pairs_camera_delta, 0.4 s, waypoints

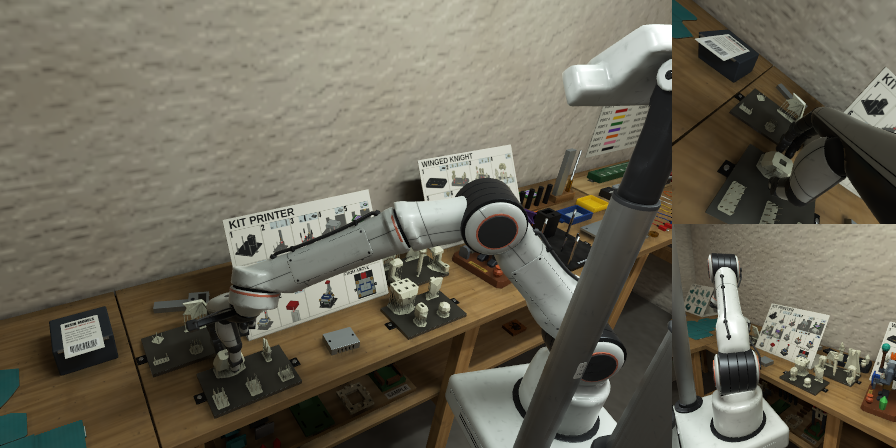R -236 286 1054, -3 88 47, -50 -42 76, 44, tips 21 33 177, 33 99 178, 9 99 178, -14 57 94, -30 56 85. Base. Camera 853, 6 -86 -51

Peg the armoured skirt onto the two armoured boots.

position x=+0 y=-1 z=+0 rotation rx=+0.0 ry=-0.1 rz=+0.2 grip=-12 thumb thumb_x=+0 thumb_y=+7 thumb_z=-1 index index_x=+0 index_y=-6 index_z=-1 middle middle_x=+0 middle_y=-5 middle_z=+0 ring ring_x=-1 ring_y=+0 ring_z=-1 little little_x=+1 little_y=+0 little_z=+0 | base forward=+0 left=+0 turn_left=+0.0
